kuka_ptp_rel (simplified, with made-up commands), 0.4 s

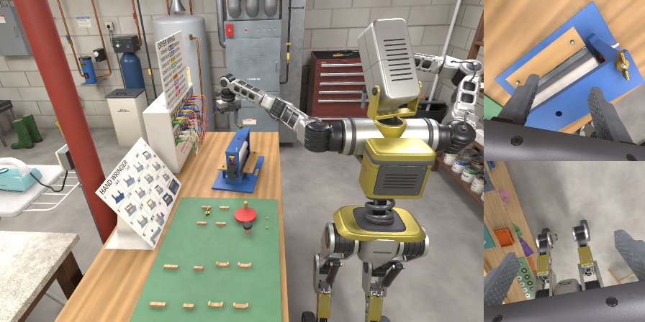R joints 123 27 -94 96 -60 97 -110, 395 -80 361, 0 0 -100, 0 -100 0, 110. L joints 88 20 64 50 110 108 -34, 454 585 254, 2 1 -100, 54 -84 0, 58. Torso joints 423. Base. Camera -899 391 833, 86 9 -50, 8 -100 -4

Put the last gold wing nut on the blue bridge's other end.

R: PTP_REL {A1 0.22, A2 -0.08, A3 -0.22, A4 -0.05, A5 0.17, A6 -0.12, A7 -0.06}
L: PTP_REL {A1 1.28, A2 -0.05, A3 12.37, A4 14.66, A5 -12.51, A6 -6.61, A7 -6.40}
